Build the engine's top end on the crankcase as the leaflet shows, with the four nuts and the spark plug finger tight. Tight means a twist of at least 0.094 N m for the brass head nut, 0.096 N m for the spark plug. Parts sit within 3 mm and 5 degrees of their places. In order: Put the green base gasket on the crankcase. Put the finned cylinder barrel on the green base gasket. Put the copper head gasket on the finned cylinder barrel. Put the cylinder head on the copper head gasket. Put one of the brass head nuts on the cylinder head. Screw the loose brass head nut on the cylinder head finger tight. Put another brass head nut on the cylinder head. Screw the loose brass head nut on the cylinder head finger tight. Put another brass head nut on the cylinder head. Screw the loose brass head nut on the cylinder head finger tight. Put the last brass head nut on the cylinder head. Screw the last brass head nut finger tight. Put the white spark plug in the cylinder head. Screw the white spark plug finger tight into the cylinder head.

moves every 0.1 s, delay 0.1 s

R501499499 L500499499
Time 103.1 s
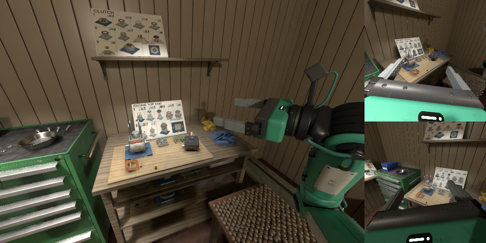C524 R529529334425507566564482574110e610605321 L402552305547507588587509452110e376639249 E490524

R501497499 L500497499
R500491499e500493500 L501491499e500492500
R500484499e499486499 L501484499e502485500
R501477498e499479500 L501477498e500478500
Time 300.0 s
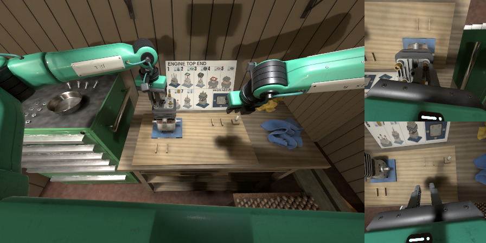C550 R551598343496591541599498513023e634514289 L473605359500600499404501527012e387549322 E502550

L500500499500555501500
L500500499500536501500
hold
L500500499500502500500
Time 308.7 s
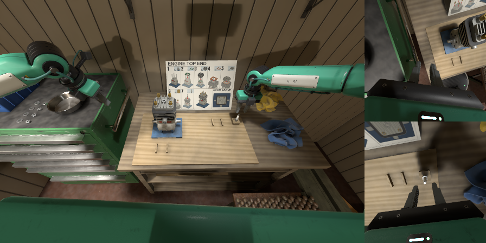C550 R581634378501600500600499506034e630542306 L421596352512594531593500464023e346551273 E502550

L470505495505461500500e497499490
L478503496504472501500e499498496
L486501497502482501500e500500500
L494500498501491500500e501502503
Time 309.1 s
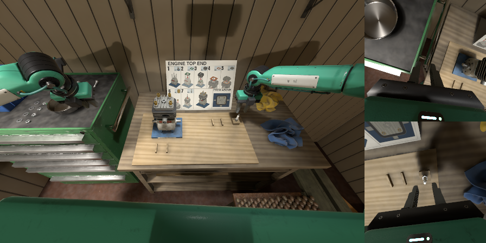C550 R581634378501600500600499506034e630542306 L409598350492592539598500520023e344551266 E502550

L498500499500497500500e501501503
L500499499
L501498499
hold
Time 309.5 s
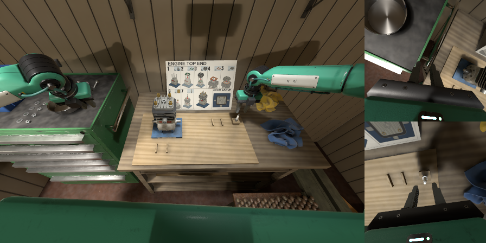C550 R581634378501600500600499506034e630542306 L407599350489592538596500528023e343552266 E502550

hold
R500499499
L501499499
R500499500
hold
R500499499
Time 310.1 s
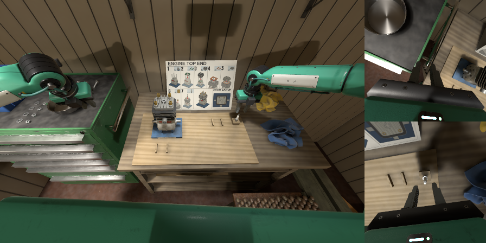C550 R581634378501600500600499506034e630542306 L407599350489592538596500528023e344552267 E502550

hold
R500500499
R500502499
R500505499 L501499499
R500509499500501500500
R500515499
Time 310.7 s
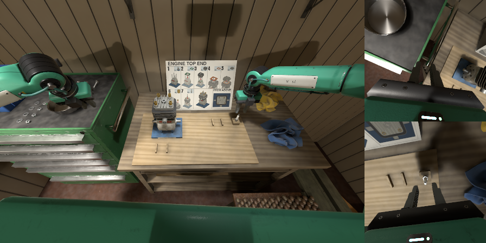C550 R580635378501600500600499506034e630543306 L407599350489592538596500528023e344552267 E502550

R500520499500501500500
R501525499
R501528499
R500526499
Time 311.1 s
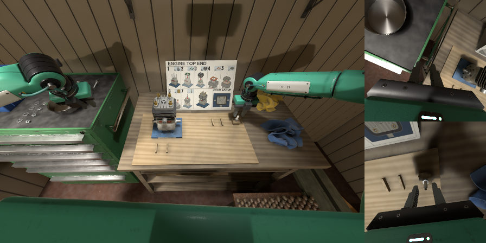C550 R580643378501600500600499505034e629547308 L407599350489592538596500528023e344552267 E502550

R500521499
R500514499
R501508498
R501503499
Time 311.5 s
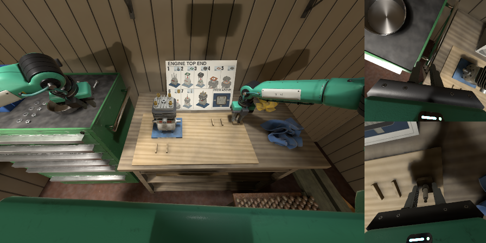C550 R580653378501600500600499505034e627552310 L407599350489592538596500528023e344552267 E502550

hold
R501502499500501500500
hold
R501502499500500500500
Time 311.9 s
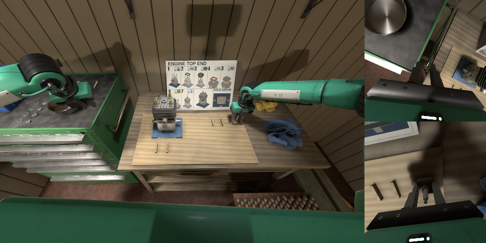C550 R580653378501600500600499504034e627553310 L407599350489592538596500528023e344552267 E502550

R501502499500500500466
hold
hold
hold
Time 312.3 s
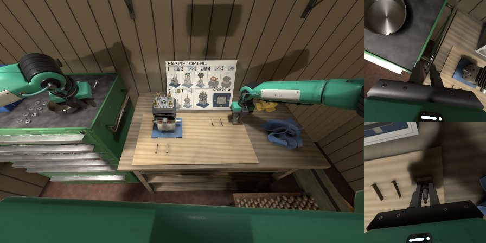C550 R580653378501600500600499504015e627553310 L407599350489592538596500528023e344552267 E502550

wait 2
R500499499
R500495499500499500500
R497487499500496500500
R493479498500492500500
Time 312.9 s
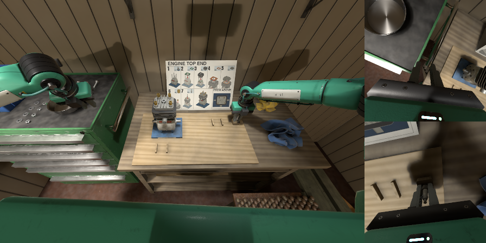C550 R580652378501600500600499505014e627552310 L407599350489592538596500528023e344552267 E502550

R484474498500483500500e495488503
R475472498500473501500e492487505
R468473497500463500500e488488508
R464474497500456500500e485490510
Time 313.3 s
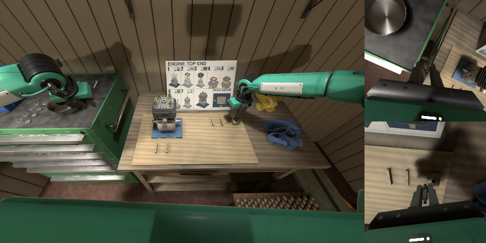C550 R572642377501600500594499535014e626548310 L407599350489592538596500528023e344552267 E502550

R460474497500453500500e482492512
R460474497500453500500e481492512
R460474497500453500500e480493512
R460475497500453500500e479493512
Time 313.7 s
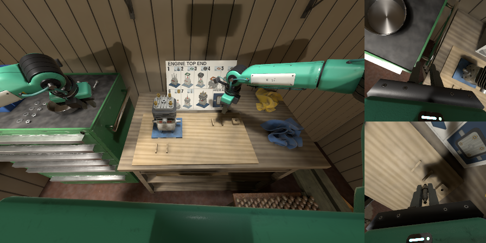C550 R556631376501600500551499586014e620543314 L407599350489592538596500528023e344552267 E502550

R461475497500453500500e478494512
R461474497500453500500e477494512
R460475497500453500500e475494512
R460475497500453500500e474495512
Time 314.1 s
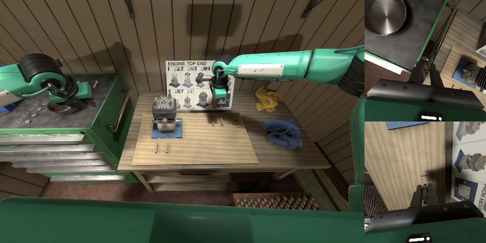C550 R539621375502600501484500599014e611540319 L407599350489592538596500528023e344552267 E502550

R461475496500452500500e474496511
R461475496499452500500e473495510
R461475497499453500500
R460474497500453500500
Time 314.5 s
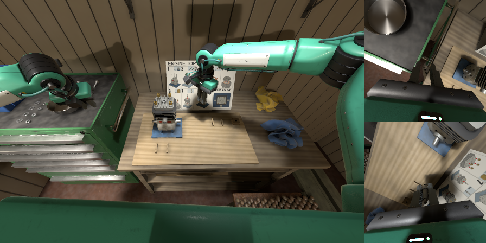C550 R522611374502600500424501565014e601537323 L407599350489592538596500528023e344552267 E502550

R461474497500453501500
R462475497500454501500
R466477497500458500500
R470481497501463500500e472495505
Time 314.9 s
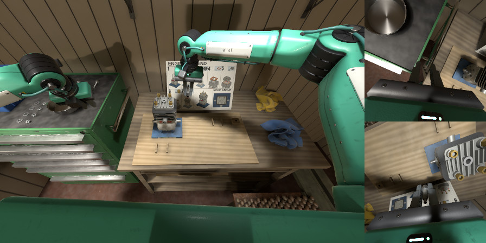C550 R505600373501600500400501503014e589535327 L407599350489592538596500528023e344552267 E502550

R479486497500474500500
R488490498500484500500
R495495499500492500500
hold
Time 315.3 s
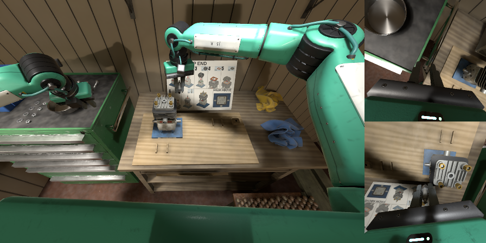C550 R497595372501600500405501469014e580534328 L408599350489592538596500528023e344552267 E502550

hold
R501499498
R500499498501499500500
R497499497501495500500
R492500495500490500500
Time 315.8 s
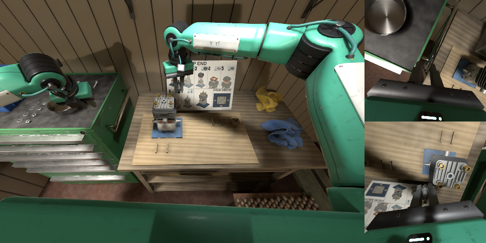C550 R496595372502600501405502468014e580534328 L407599350489592538596500528023e344552267 E502550

R484502492500480500500
R477503490500472500500
R473504488500467500500
R472505487500466500500
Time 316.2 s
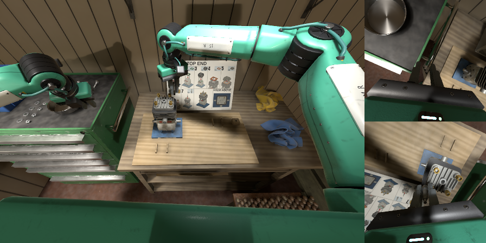C550 R490596370501600501417502444014e575535329 L407599350489592538596500528023e344552267 E502550

R477506489500472500500
R485506493500481500500
R494506496500490501500
R499507497
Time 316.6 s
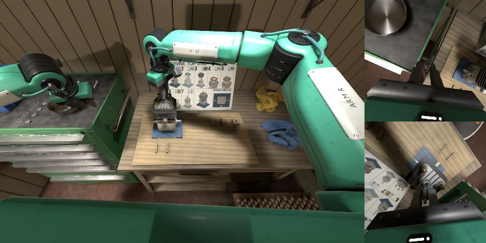C550 R480599366502600501446502416014e567538331 L408599350489592538596500528023e344552267 E502550

R501507498
R501506499500500500500
R501504499
R501502499
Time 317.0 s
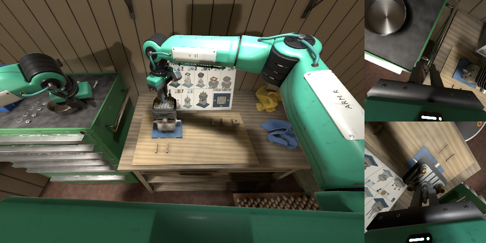C550 R479602366501600501449501414014e567540331 L408599350489592538596500528023e344552267 E502550

hold
hold
hold
R501501499500524500500e497495499
R501501498500548500500
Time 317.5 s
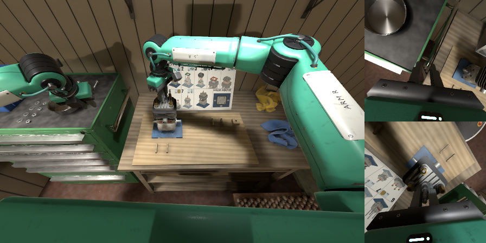C550 R479603366501600501449501414014e567541331 L407599350489592538596500528023e344552267 E502550

R501501498500559500500
R501501499500560500500
R501501499500560500500
R501501499501560500500
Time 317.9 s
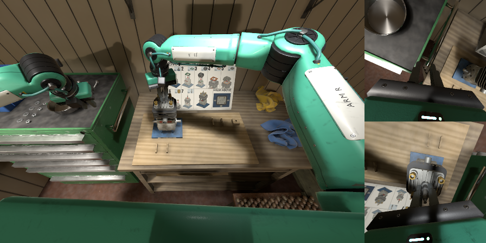C550 R479603366501600501404501473014e566537330 L407599350489592538596500528023e344552267 E502550

R501501498501561500500e495490498
R501501498500561501500
R501501498500560501500
R501500498500560500500
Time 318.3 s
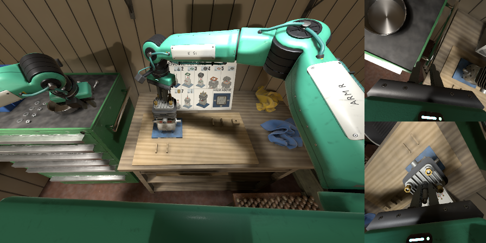C550 R479603366501600501418501557014e565533329 L407599350489592538596500528023e344552267 E502550

R501500498500560500500e494489497
R501500498501560500500
R501500498501560500500
R501500498500560500500
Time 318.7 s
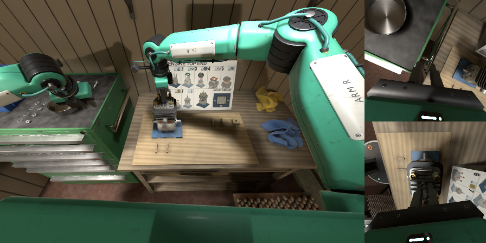C550 R480603366501600501491500600014e564529328 L407599350489592538596500528023e344552267 E502550

R501500498500560500500
R501500498501560500500e491487495
R501500498501559500500
R501500498500559500500
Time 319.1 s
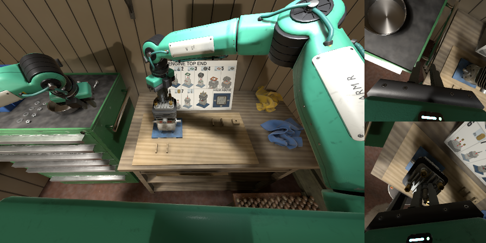C550 R480603366501600501571499571014e562523326 L407599350489592538596500528023e344552267 E502550

R501500498500560500500e489486494
R501500498501560500500
R501500498500560500500
R501500498500559500500
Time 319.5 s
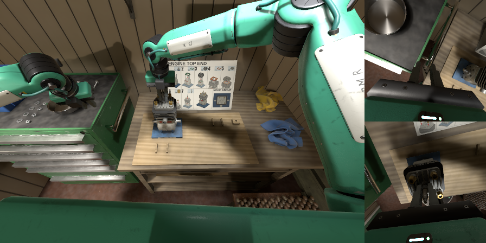C550 R480603366501600501600499491014e558517324 L407599350489592538596500528023e344552267 E502550

R501500498500559500500
R501500498500560500500
R501500498500560500500e490493495
R501500498500559500500
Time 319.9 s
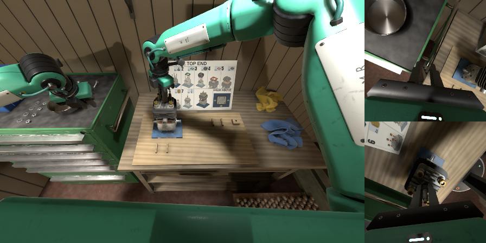C550 R480603366502600500557499418014e554511320 L408599350489592538596500528023e344552267 E502550

R501500498500559500500
R501499498500556500500
R501499498500536500500
hold
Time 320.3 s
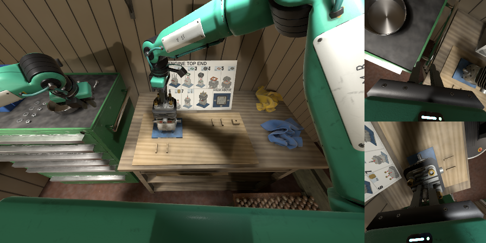C550 R480603366501600500476501403014e549506317 L408599350489592538596500528023e344552267 E502550

R501499498500502500500
hold
hold
R501499498500499500511
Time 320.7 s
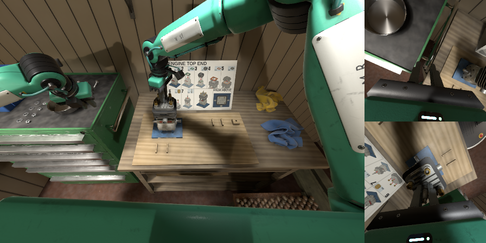C550 R480603366502600500464501407014e548505316 L408599350489592538596500528023e344552267 E502550

hold
R501499499
hold
R501499499501496500500
